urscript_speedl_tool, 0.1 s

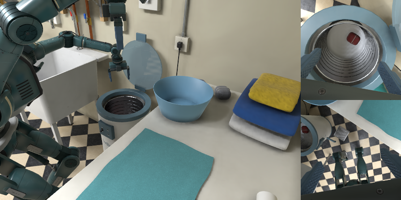R -104 208 703, 0 100 0, 18 0 -98, 110. L -200 641 1272, 4 100 4, 97 -5 23, 110. Camera 1433, 1 54 84, 100 -2 0

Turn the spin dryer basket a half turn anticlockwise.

speedl(in_tool([0.000, 0.000, 0.000, 0.00, 0.00, 0.00]), a=5) # right
rq_move(0) # right
speedl(in_tool([0.019, 0.075, -0.024, -0.09, 0.48, 0.74]), a=5) # left
rq_move(0) # left
